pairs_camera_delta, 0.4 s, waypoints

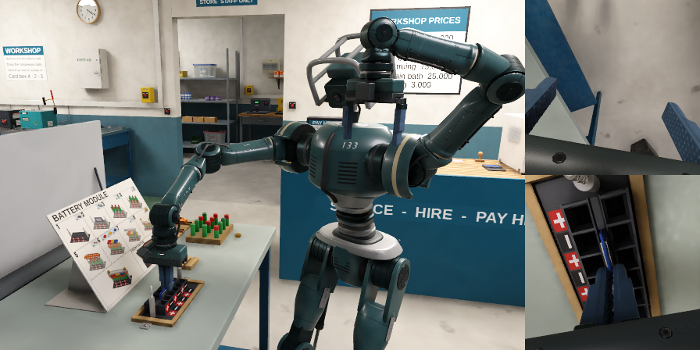R -269 311 1104, -2 97 23, -98 -7 21, 5. L 234 -83 849, -1 97 23, 68 18 -71, 110. Base. Camera 610, 1 -97 -23

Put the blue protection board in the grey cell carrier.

R: position x=+0 y=+1 z=+0 rotation rx=-0.1 ry=+0.0 rz=+0.0 grip=+11 | L: position x=+0 y=+0 z=+0 | base forward=+0 left=+0 turn_left=+0.0
